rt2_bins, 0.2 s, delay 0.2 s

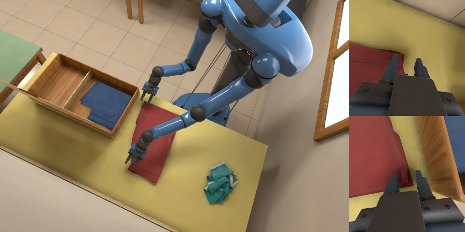R 557 -140 59, 57 24 -78, 54 -83 14, 40. L 845 180 58, 67 22 -71, 49 -85 21, 39. Base. Camera 861 463 1403, -28 -28 -92, -83 54 9

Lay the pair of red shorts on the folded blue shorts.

0 128 128 128 128 128 128 146 128 128 128 128 128 128 150 128 128 128
